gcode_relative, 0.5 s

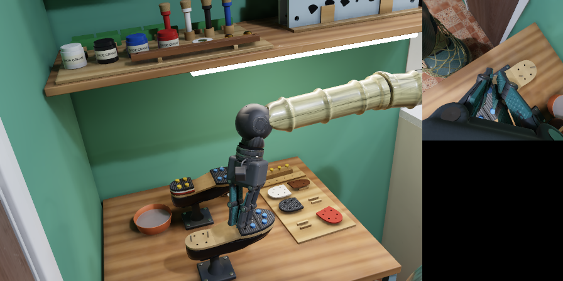R 503 247 191, -23 29 -93, 79 62 0, 11. Base. Camera -200 464 792, 86 -20 -46, -28 -96 -10

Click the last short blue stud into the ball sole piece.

G91 G1 X-0.6 Y-0.2 Z-10.6 A0.0 B0.0 C0.0 S0.4
